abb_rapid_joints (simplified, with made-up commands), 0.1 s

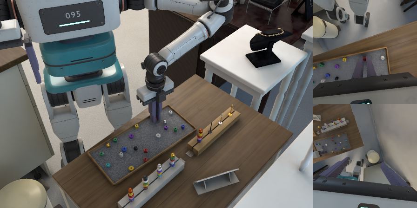R joints 142 36 -114 89 -50 101 -132, 426 -200 384, 0 0 -100, 0 -100 0, 128. L joints 92 55 -113 127 -102 72 -90, 342 219 20, 0 0 -100, -30 96 0, 11. Torso joints 390. Camera 1153 -35 966, -66 21 -72, 30 95 0
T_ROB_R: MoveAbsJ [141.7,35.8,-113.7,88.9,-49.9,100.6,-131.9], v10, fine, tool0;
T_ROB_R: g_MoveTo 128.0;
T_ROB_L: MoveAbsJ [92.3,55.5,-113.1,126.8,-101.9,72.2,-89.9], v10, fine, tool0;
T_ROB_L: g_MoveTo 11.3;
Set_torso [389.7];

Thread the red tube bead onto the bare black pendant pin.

T_ROB_L: MoveAbsJ [94.6,56.9,-111.5,127.2,-98.7,74.3,-91.8], v150, fine, tool0;
T_ROB_L: g_MoveTo 8.1;
